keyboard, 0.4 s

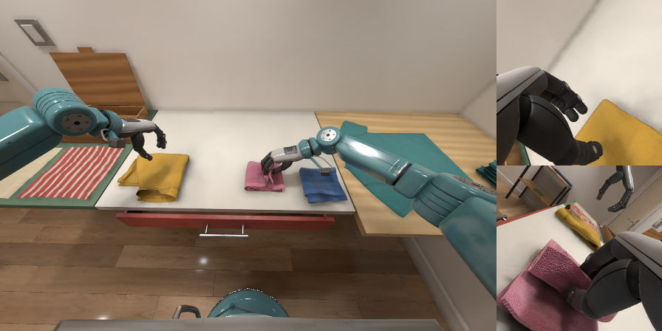R 78 479 371, -37 93 1, -93 -37 3, 0, tips 18 43 122, 21 59 126, 5 58 126. L -293 369 370, -1 100 0, -33 0 -94, 40, tips 15 -20 124, 21 -75 125, 4 -75 125. Base. Head 0 50. Camera 625, 0 77 64, 100 0 0

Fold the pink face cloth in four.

R> d2 r1 l1 x1 thumb -1 -5 4 index 0 5 2 middle 0 3 1
